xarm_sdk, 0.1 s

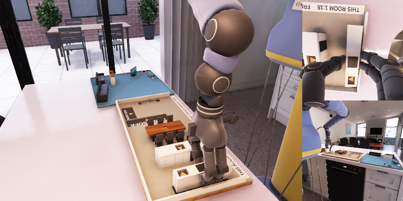R 738 285 81, -2 -4 -100, 1 100 -4, 27, tips 0 -25 176, 15 24 177, -15 24 178. Base. Camera 992 678 515, -25 -86 -45, -96 29 -3
arm.set_servo_cartesian([738.0, 284.7, 81.4, -177.6, -0.8, 179.6])
arm.set_gripper_position(151)
arm.move_thumb(0.0, -25.2, 175.7)
arm.move_index(15.2, 24.3, 177.4)
arm.move_middle(-15.2, 24.2, 177.7)
base.move(0.0, 0.0, 0.0)

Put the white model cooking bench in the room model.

arm.set_servo_cartesian([738.5, 285.4, 78.3, -176.9, -1.1, 179.6])
arm.set_gripper_position(67)
arm.move_thumb(0.0, -7.0, 169.1)
arm.move_index(15.2, 10.4, 172.6)
arm.move_middle(-15.2, 9.3, 172.7)
